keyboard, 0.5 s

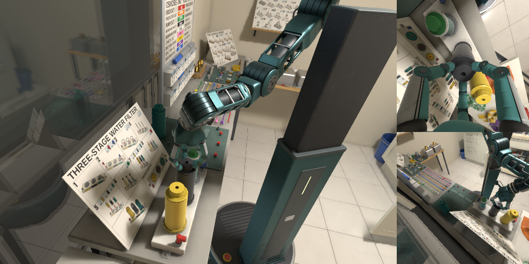R 7 496 551, 0 100 0, 27 0 -96, 39, tips 0 -27 152, 23 13 152, -25 14 152. Base. Camera 697, 5 56 82, 100 -9 0

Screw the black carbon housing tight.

> f1 s1 q53 z7 thumb 0 -2 0 index 5 2 -1 middle -3 2 0
